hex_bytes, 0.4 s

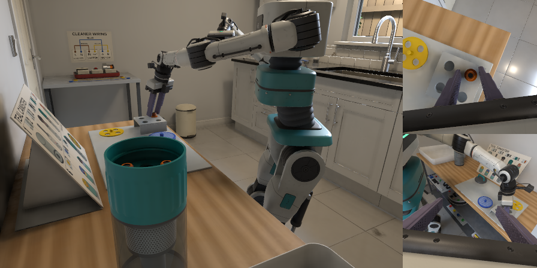R 63 94 1362, -26 48 -83, -95 4 32, 128. L -219 354 1255, -28 94 19, 56 0 83, 42. Camera 429, 0 34 94, 100 -1 0

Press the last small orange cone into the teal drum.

800800800800800800000800800800800800800FFF
